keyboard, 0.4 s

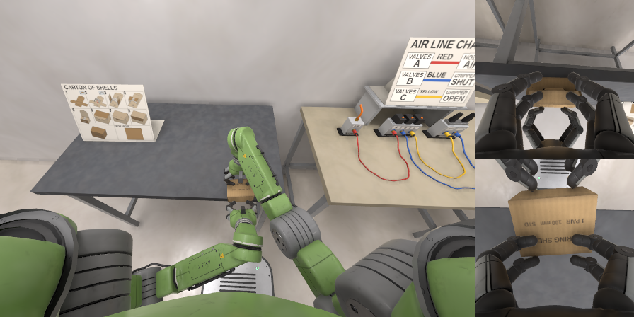R 12 645 339, -1 99 -10, -100 -1 -1, 47, tips 18 -31 130, 18 31 130, -18 32 130, -18 -32 130. L 15 662 229, -4 74 67, -100 -1 -5, 40, tips 18 28 147, 18 -28 146, -18 -27 146, -18 28 147. Base. Head 2 54. Camera 700, 0 81 59, 100 0 0

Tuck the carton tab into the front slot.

R> index 0 1 1 L> f11 w4 middle 0 -1 0
